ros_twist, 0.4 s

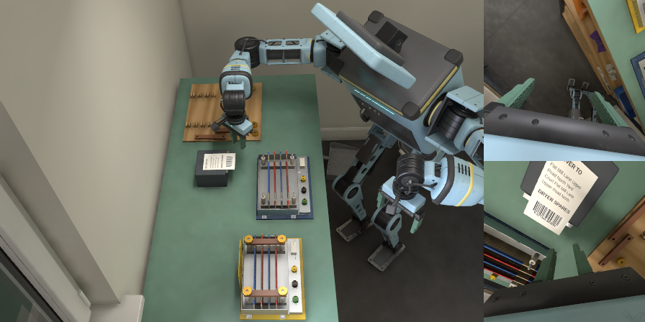R 528 -298 108, 0 0 -100, 9 -100 0, 33. L 429 317 201, -1 -1 -100, 0 -100 1, 110. Base. Camera 1243 713 1445, -38 -53 -76, -76 64 -7

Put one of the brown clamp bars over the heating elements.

right_twist: {linear: {x: 0.010, y: -0.134, z: -0.009}, angular: {x: 0.00, y: 0.00, z: -0.72}}
right_gripper: {position: 0.033}
left_twist: {linear: {x: 0.000, y: 0.000, z: 0.000}, angular: {x: 0.00, y: 0.00, z: 0.00}}
left_gripper: {position: 0.110}
cmd_vel: {linear: {x: 0.000, y: 0.000}, angular: {z: 0.000}}
